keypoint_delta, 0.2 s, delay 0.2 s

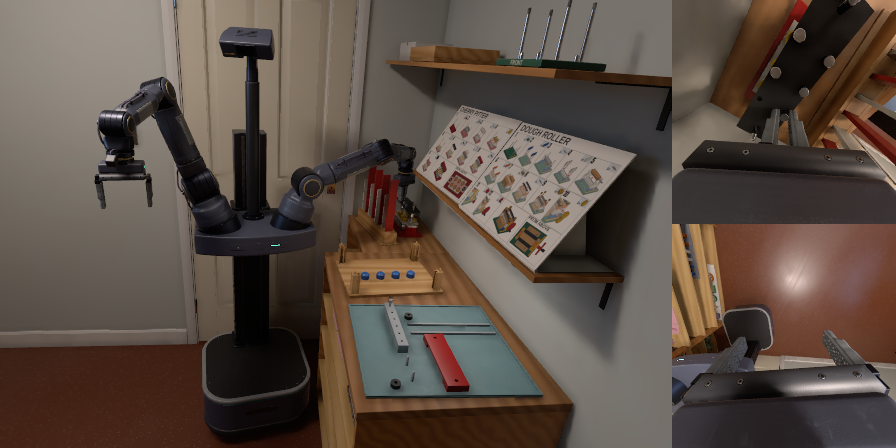R -570 422 1125, 0 100 0, -96 0 -29, 110. L 370 624 1973, 1 100 1, -80 1 -60, 13. Base. Camera 772, 2 37 93, 100 -7 0

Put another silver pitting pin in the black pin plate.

R500500500 L500498500487500491512499509
